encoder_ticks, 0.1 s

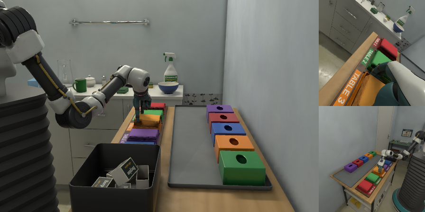R joints 20 11 96 30 -83 -26, 525 -235 65, -2 2 -100, 86 52 0, 73, tips 15 0 124, 23 88 125, 6 89 125, -10 43 56, -22 41 51. Torso joints 399. Base. Camera -492 -1049 486, 79 55 -28, 57 -82 -1
2278,2175,3140,2392,1100,1751,73,15,0,124,23,88,125,6,89,125,-10,43,56,-22,41,51,399,0,0,2048

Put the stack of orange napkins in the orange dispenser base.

2278,2173,3124,2384,1112,1747,58,15,13,125,24,82,125,6,83,125,-10,44,56,-21,41,51,399,0,0,2048
